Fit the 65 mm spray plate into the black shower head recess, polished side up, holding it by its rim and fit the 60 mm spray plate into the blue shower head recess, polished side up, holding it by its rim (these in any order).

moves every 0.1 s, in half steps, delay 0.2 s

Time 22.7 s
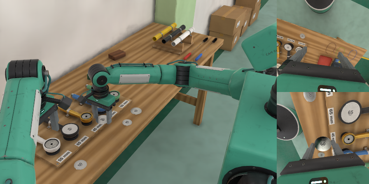C535 R462698484500600500416500554059e550658511 L433644391500600500460500408110e453608303

R485496593
R488498585
R488498575
R491498559
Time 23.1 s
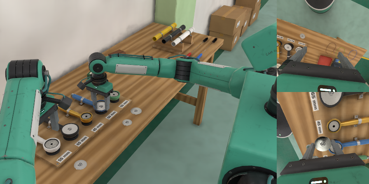C535 R458698509501600500416501554059e550653513 L433644391500600500460500408110e453608303

R493498543
R496496530
R498496516
hold
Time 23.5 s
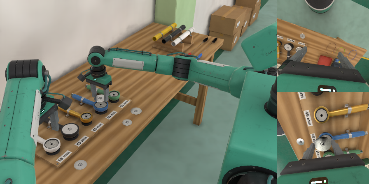C535 R456698521501600500416500554059e548651513 L433644391500600500460500408110e453608303

hold
hold
hold
hold
hold
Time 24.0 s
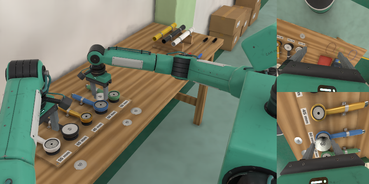C535 R456698522500600500416500554059e548651513 L433644391500600500460500408110e453608303

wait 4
R502520501
R500540503
R500544500
R500536500
R501526498
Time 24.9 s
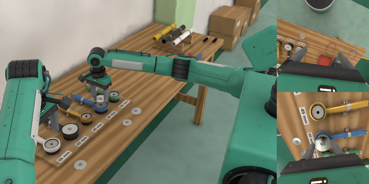C535 R456703523501600500416500554059e548653512 L433644391500600500460500408110e453608303

R501514498
R503506500e494496498
R503502500
hold
